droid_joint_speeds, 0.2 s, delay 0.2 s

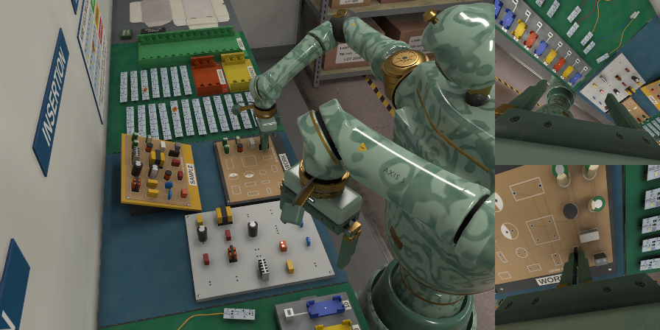R joints 82 88 -98 111 102 -79 47, 367 -467 21, 0 0 -100, 0 -100 0, 5. L joints 147 36 -113 104 162 -108 125, 437 165 359, 0 0 -100, 50 -87 0, 110. Torso joints 278. Base. Camera 627 589 931, -14 -72 -68, -98 20 -1

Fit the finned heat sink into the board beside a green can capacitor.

[0.01, 0.00, 0.01, 0.00, 0.02, -0.03, 0.00, 0.82, 0.00, 0.00, 0.00, 0.00, 0.00, 0.00, 0.00, 0.00, 0.000, 0.000, 0.000, 0.00]
